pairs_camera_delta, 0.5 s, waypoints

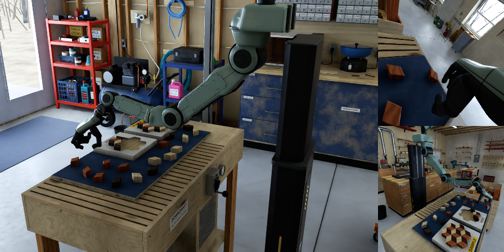R -472 107 1819, 1 94 35, -99 5 -11, 21, tips 22 28 129, 22 85 131, 8 52 89, -13 48 79. Base. Camera 827, 0 -93 -36

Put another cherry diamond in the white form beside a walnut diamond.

position x=-57 y=+39 z=-31 rotation rx=+0.1 ry=-1.3 rz=+0.7 grip=-1 thumb thumb_x=+0 thumb_y=+0 thumb_z=+0 index index_x=+0 index_y=+0 index_z=+0 ring ring_x=+0 ring_y=+0 ring_z=+0 | base forward=+0 left=+0 turn_left=-0.1
